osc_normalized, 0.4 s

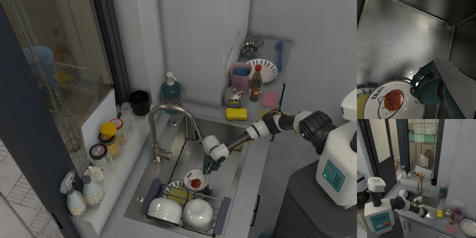R 309 -518 103, 53 22 -82, -76 -32 -57, 0, tips 16 42 124, 23 56 125, 4 52 125, -10 43 56, -22 42 51. Camera 841 445 1779, -26 -61 -75, -90 44 -5

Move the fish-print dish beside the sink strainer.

[-0.221, -0.024, -0.179, -0.004, 0.013, 0.092, 1.00, -0.007, -0.006, 0.000, 0.000, 0.000, 0.000, -0.003, -0.003, -0.009, 0.000, 0.000, 0.000, 0.000, 0.000, 0.000]
